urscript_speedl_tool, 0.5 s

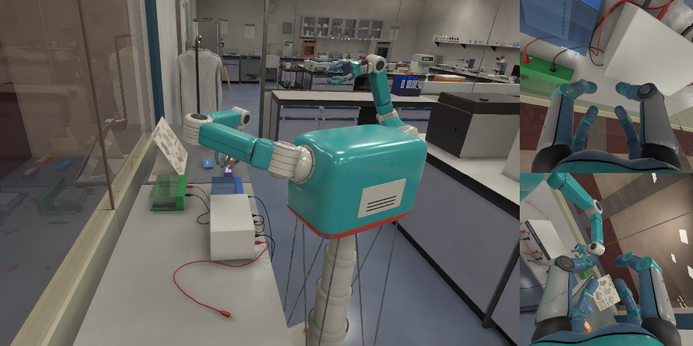R 298 161 1366, -92 21 -34, -40 -32 86, 39, tips 0 -27 123, 26 0 123, 0 26 123, -26 0 123. L -126 540 1272, -28 94 -18, 94 23 -26, 40, tips 0 27 123, 27 0 123, 0 -27 123, -27 0 123. Base. Camera 813, 2 41 91, 100 -5 0

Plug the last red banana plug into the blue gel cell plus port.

speedl(in_tool([0.000, 0.000, 0.000, 0.00, 0.00, 0.00]), a=5) # right
rq_move(174) # right
set_thumb([0.000, 0.000, 0.000]) # right
set_index([0.000, 0.000, 0.000]) # right
set_middle([0.000, 0.000, 0.000]) # right
set_ring([0.000, 0.000, 0.000]) # right
speedl(in_tool([-0.103, 0.126, 0.134, -0.05, -0.05, -0.22]), a=5) # left
rq_move(174) # left
set_thumb([0.000, 0.000, 0.000]) # left
set_index([0.000, 0.000, 0.000]) # left
set_middle([0.000, 0.000, 0.000]) # left
set_ring([0.000, 0.000, 0.000]) # left
set_base([0.000, 0.000, 0.000])
